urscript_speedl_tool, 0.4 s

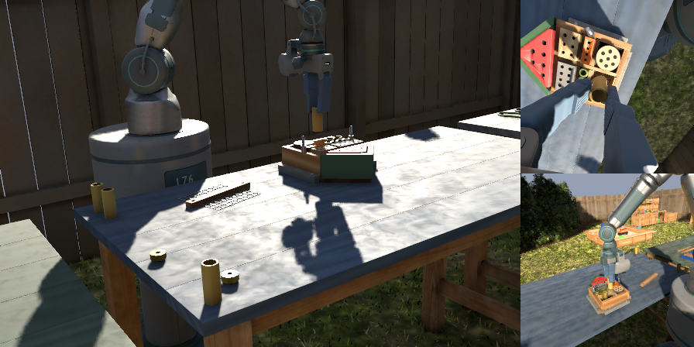R 134 268 1555, -1 100 0, -55 0 83, 27. Base. Camera 1191, -1 28 96, 100 5 0

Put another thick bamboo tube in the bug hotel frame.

speedl(in_tool([-0.009, 0.006, 0.051, -0.01, 0.00, 0.00]), a=5)
rq_move(255)
set_base([0.000, 0.000, 0.000])
